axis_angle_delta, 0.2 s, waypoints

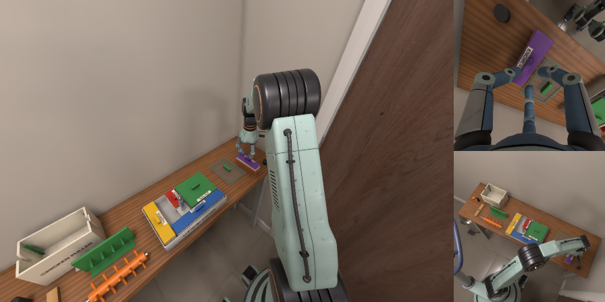R 384 -358 109, 0 -4 -100, 1 100 -4, 34, tips 0 -25 147, 21 13 146, -22 13 147. Base. Head -45 40. Camera 34 150 635, 54 -54 -65, -71 -70 0

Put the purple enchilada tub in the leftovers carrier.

position: 0.0 0.0 -0.3; rotation: -0.02 -0.06 -1.00 0.3; gripper: 3.4; thumb: 0.0 -0.1 -0.1; index: 0.0 0.0 0.0; middle: 0.0 0.0 -0.1
base: 0.0 0.0 0.0
